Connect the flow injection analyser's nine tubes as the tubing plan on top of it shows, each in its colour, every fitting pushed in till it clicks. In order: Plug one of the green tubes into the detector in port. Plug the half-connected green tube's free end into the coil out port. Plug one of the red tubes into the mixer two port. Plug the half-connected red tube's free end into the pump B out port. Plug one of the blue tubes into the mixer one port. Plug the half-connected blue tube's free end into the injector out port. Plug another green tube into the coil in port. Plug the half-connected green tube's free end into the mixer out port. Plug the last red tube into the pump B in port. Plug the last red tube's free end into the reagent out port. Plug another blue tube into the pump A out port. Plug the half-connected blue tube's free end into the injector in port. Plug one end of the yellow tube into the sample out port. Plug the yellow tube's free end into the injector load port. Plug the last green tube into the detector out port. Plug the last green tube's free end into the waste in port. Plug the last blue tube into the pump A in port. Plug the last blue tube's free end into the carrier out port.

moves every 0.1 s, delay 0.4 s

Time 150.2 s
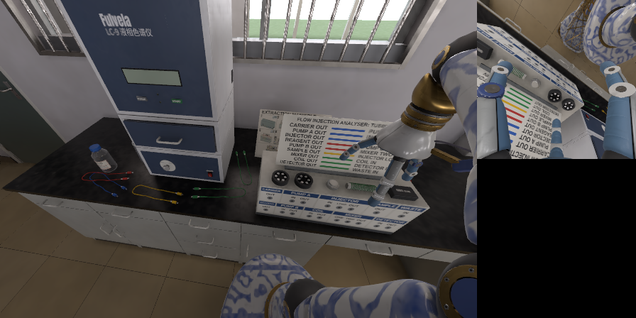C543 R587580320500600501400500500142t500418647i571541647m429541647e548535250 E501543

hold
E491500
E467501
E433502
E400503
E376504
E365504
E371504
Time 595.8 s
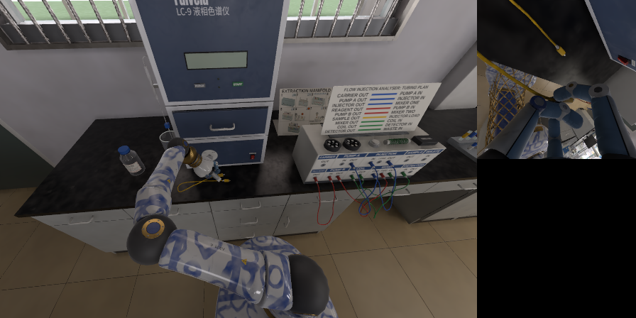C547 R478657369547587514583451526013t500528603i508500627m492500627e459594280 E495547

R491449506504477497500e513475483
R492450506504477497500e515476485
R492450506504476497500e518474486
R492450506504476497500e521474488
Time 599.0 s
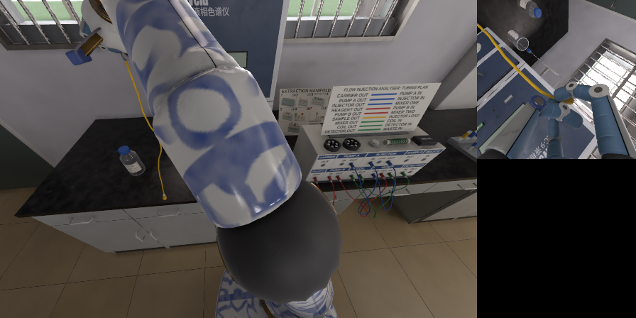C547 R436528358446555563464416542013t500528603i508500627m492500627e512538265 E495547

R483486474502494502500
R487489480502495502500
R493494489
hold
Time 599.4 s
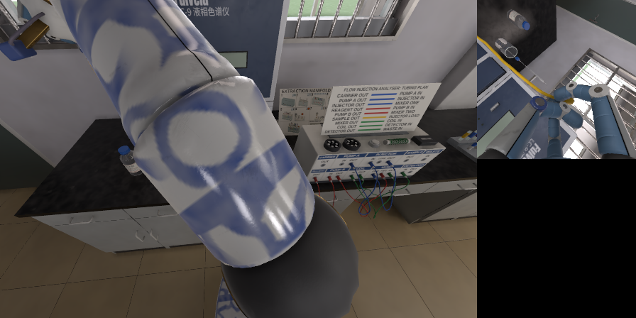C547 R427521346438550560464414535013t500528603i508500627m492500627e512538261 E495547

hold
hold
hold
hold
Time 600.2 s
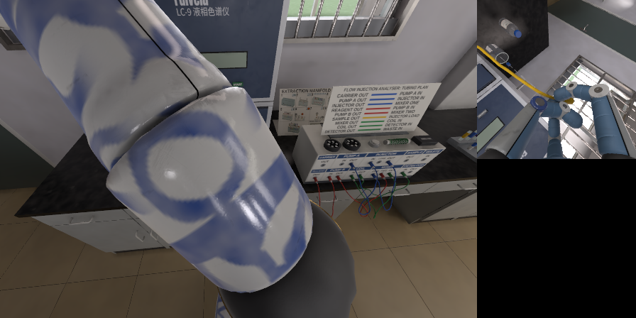C547 R420516335432547557464412530013t500528603i508500627m492500627e512538260 E495547

hold
hold
hold
R500500500e504499504
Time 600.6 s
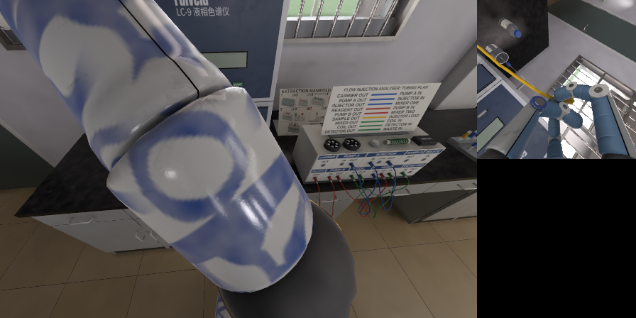C547 R420516335432547557464412530013t500528603i508500627m492500627e512538260 E495547

Re508497507
Re509497508
hold
Re504498504
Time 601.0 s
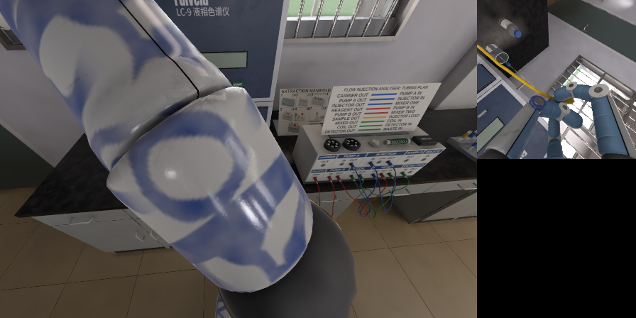C547 R420516335432547557464412530013t500528603i508500627m492500627e512538260 E495547

hold
hold
hold
hold
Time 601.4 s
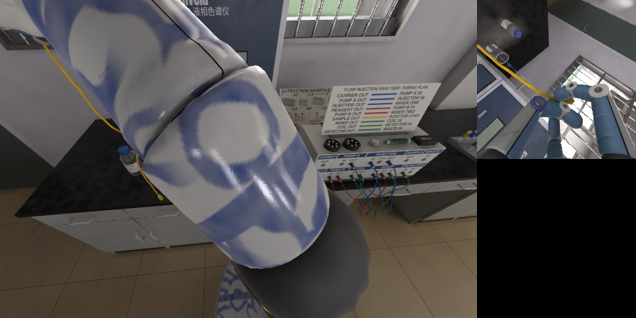C547 R420516335432547557464412530013t500528603i508500627m492500627e514537262 E495547

hold
hold
R500500500
hold
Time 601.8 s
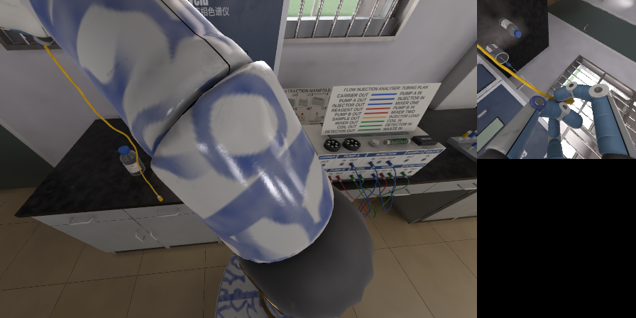C547 R420516335432547557464412530013t500528603i508500627m492500627e515537263 E495547

hold
hold
hold
hold
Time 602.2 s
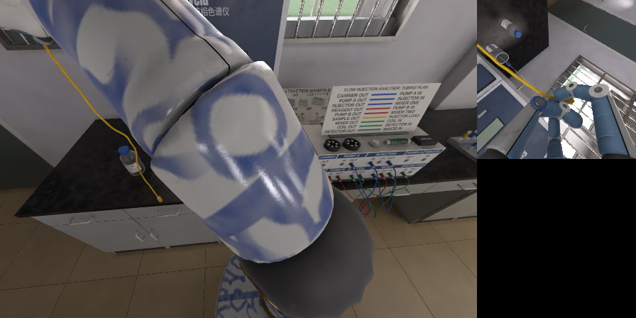C547 R420516335432547557464412530013t500528603i508500627m492500627e515537263 E495547

hold
R500500500
R499502501
R498505503e503499504
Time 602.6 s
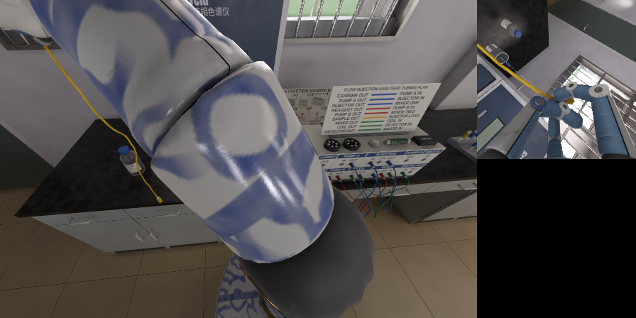C547 R420516335432547557464412530013t500528603i508500627m492500627e515537263 E495547

R497507504e506498507
R498508506e508498508
R498509505e508498508
R498508505e508498509
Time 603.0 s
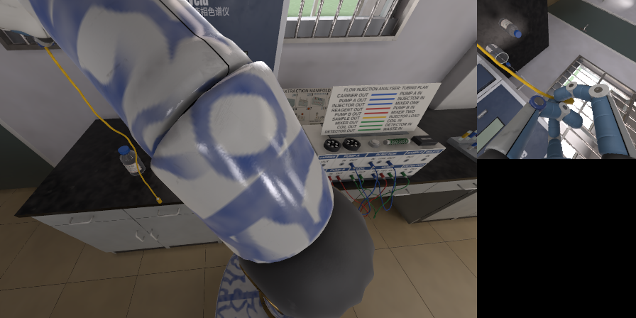C547 R420516336432547557464412530013t500528603i508500627m492500627e515537263 E495547

R498506504e506498509
R499504503e506498508
Re505499508
R502498499
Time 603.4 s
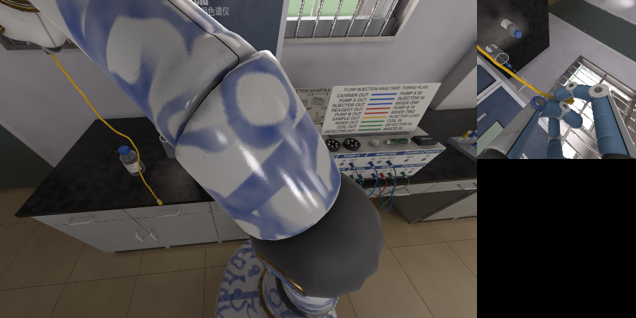C547 R419519337432547557464412530013t500528603i508500627m492500627e518536266 E495547

R503495498e503500507
R503493496e502500507
R503491496499500500500e501500506
R502491494e500499505
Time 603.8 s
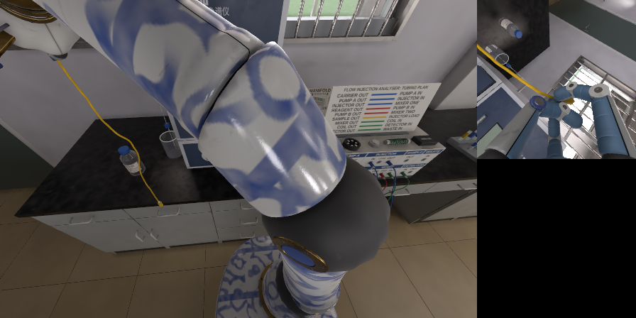C547 R418521339432547557464412530013t500528603i508500627m492500627e521535270 E495547

R502492495e500500504
R502494496500499500500e500501503
R502496497e500501502
Re500500501
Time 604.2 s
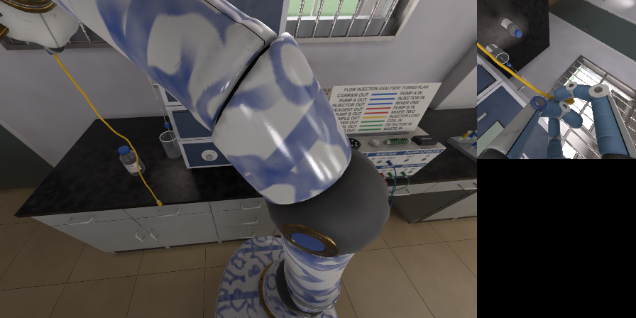C547 R420518337432547557464412530013t500528603i508500627m492500627e522535272 E495547

hold
R500499500
hold
hold
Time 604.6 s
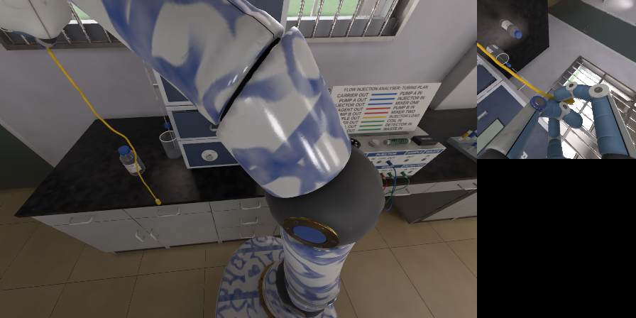C547 R420516335432547556464412530013t500528603i508500627m492500627e522535273 E495547

hold
B500498500
B500495500
B500491500
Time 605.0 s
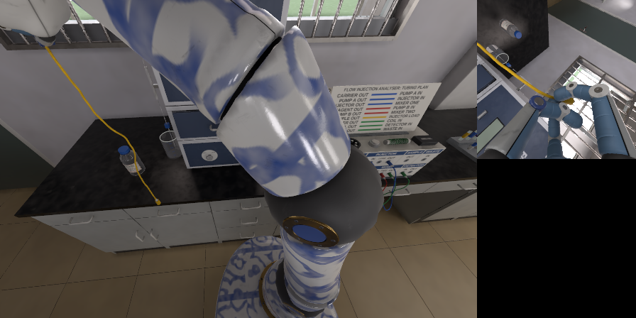C547 R421516335432547556464412530013t500528603i508500627m492500627e522535274 E495547

B500488500
B500485500
B500481500
B500477500
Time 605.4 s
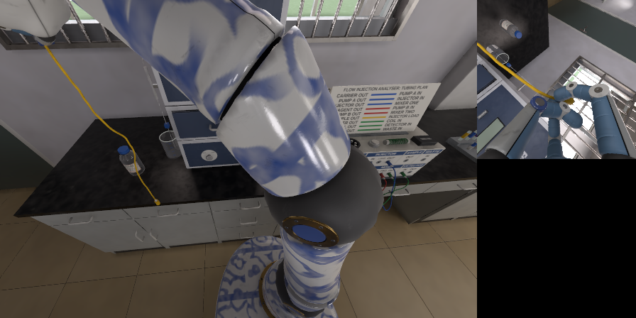C547 R420516335432547556464412530013t500528603i508500627m492500627e523535274 E495547

B499474500
B499471500
B500468500
B500464501
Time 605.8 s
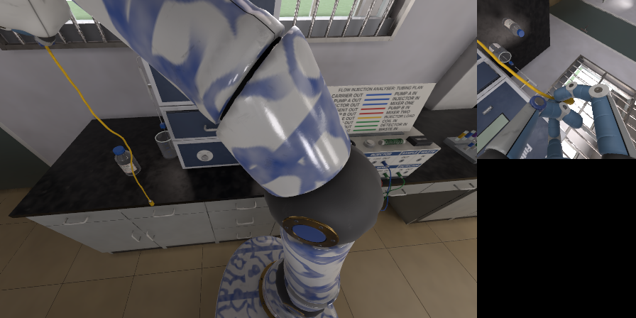C547 R421516335432547556464412530013t500528603i508500627m492500627e522535274 E495547

B500461501
B499459500
R500500500 B499456500
B499453500
